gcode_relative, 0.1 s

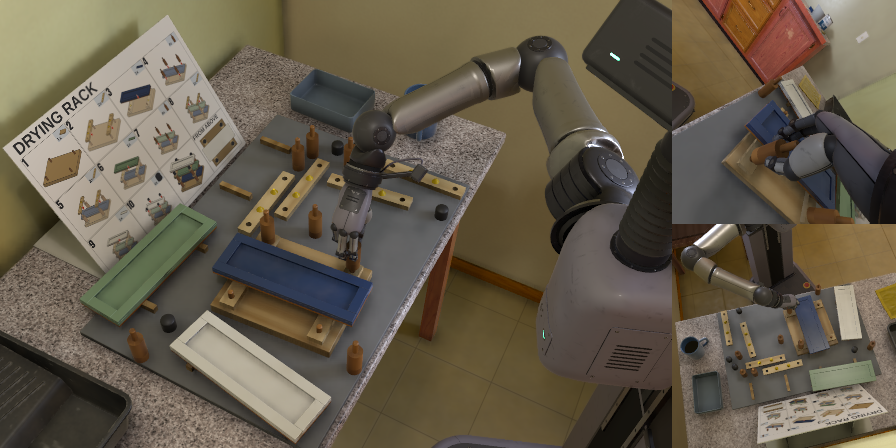R 399 -200 105, 0 2 -100, 30 95 2, 17, tips 12 23 104, 20 53 105, 5 53 105, -8 36 47. Base. Camera 345 574 1055, 7 -65 -75, -99 -12 1

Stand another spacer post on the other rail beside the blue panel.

G91 G1 X0.1 Y0.2 Z-3.2 A0.0 B0.0 C0.0 S2.5
